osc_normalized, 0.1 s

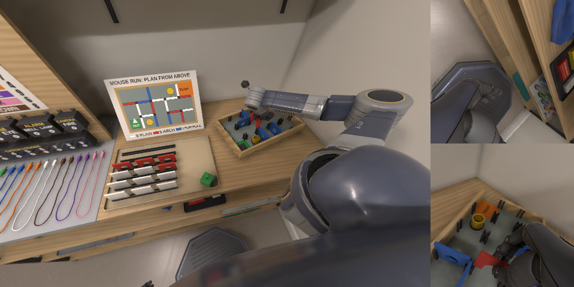R 509 -457 966, 28 1 -96, 2 -100 0, 4, tips 15 37 124, 24 55 126, 7 56 126, -10 40 64, -22 39 58. L 99 250 686, 6 -99 -14, -40 -15 90, 96, tips 15 12 123, 21 -106 124, 4 -106 125, -13 -107 122, -28 -104 102. Base. Head -25 52. Camera 100 -33 1465, 55 -26 -79, -42 -91 0

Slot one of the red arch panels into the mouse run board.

[0.003, 0.000, -0.004, -0.002, 0.022, 0.000, 1.00, 0.000, 0.000, 0.000, 0.000, 0.000, 0.000, 0.000, 0.000, 0.000, 0.000, 0.000, 0.000, 0.000, 0.000, 0.000, 0.000, 0.000, 0.000, 0.000, 0.000, 0.000, -1.00, 0.000, 0.000, 0.000, 0.000, 0.000, 0.000, 0.000, 0.000, 0.000, 0.000, 0.000, 0.000, 0.000, 0.000, 0.000, 0.000, 0.000, 0.000, 0.000, 0.000]
